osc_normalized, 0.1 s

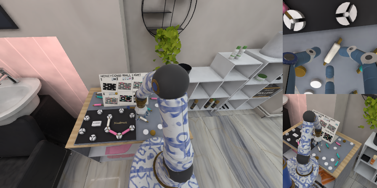R 399 122 76, -1 1 -100, 80 -60 -1, 41, tips 0 -29 147, 24 14 147, -25 14 146. Base. Head -4 47. Camera 19 145 749, 68 -5 -73, -7 -100 0

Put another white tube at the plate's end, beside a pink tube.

[0.013, -0.031, -0.051, -0.002, -0.004, -0.005, 0.42, 0.000, 0.000, 0.000, 0.000, 0.000, 0.000, 0.000, 0.000, 0.000, 0.000, 0.000, 0.000, 0.000, 0.000]
